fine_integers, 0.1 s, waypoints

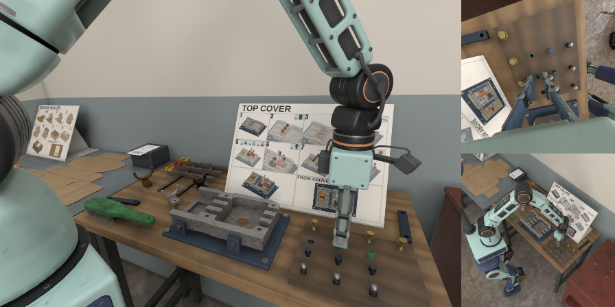R 470 -204 41, -1 0 -100, -96 -26 1, 21. Base. Camera 53 -311 360, 68 64 -34, 67 -74 -6
46965,-20446,4098,24929,-19055,-93,2148,0,0,0

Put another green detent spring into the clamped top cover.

46989,-20460,3443,24858,-19122,32,2147,-6,-27,-1
